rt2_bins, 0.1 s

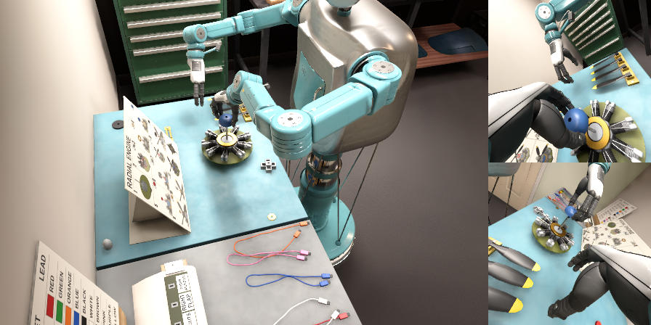R 457 -240 113, 0 0 -100, 26 97 0, 81, tips 15 -1 125, 21 95 125, 4 95 125. L 408 -27 159, 1 -1 -100, -51 86 -1, 47, tips 14 -13 125, 21 -75 125, 4 -75 125. Base. Camera 627 930 962, -20 -66 -72, -96 27 2

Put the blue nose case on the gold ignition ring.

0 128 128 128 128 128 128 38 128 128 128 128 128 128 128 128 128 128 128 126 129 128 128 169 128 128 128 128 128 128 128 128 128 128 128 128
